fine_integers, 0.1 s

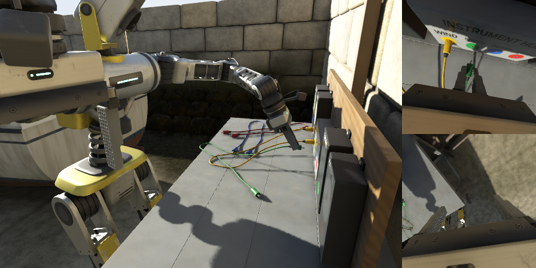R 381 -370 292, 0 0 -100, -21 -98 0, 110. L 502 302 82, 49 8 -87, 15 -99 0, 13. Base. Camera 619 -491 422, -47 80 -36, 87 49 -4
38074,-37004,29225,31231,-3292,10,11000,50190,30230,8237,-29873,-2165,-7990,1335,0,0,0

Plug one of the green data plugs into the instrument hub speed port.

38055,-37000,29255,31233,-3294,10,11000,52482,30834,8340,-29860,-2159,-8033,27,10,0,-1
